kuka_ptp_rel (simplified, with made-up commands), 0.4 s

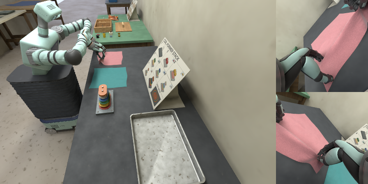R joints 110 55 -71 123 99 -112 128, 530 -60 850, 0 0 -100, 100 1 0, 0, tips 13 39 102, 18 49 104, 3 48 104. L joints 103 68 -72 135 90 -105 126, 509 125 813, 0 0 -100, -100 -1 0, 57, tips 13 -4 104, 18 -74 106, 4 -74 105. Torso joints 77. Base. Camera 692 -1129 1403, 11 73 -67, 99 -15 0

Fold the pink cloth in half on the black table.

L: GRIP(42.6)
L: SET_thumb({thumb_x 0.1, thumb_y -5.9, thumb_z 0.0})
L: SET_index({index_x 0.0, index_y 5.4, index_z 0.0})
L: SET_middle({middle_x 0.1, middle_y 4.1, middle_z 0.0})
